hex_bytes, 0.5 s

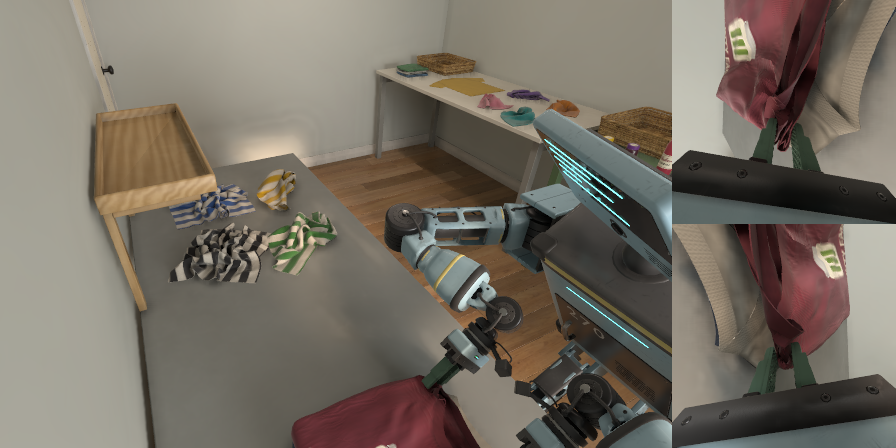R 204 749 512, -70 64 -32, -58 -77 -27, 21. L 285 746 323, -72 63 -30, 58 78 25, 21. Base. Camera 1611, 0 56 83, 100 0 0

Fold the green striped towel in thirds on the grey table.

7FB75D70C9A1803802CFB80689570864F8037FECF2800800800
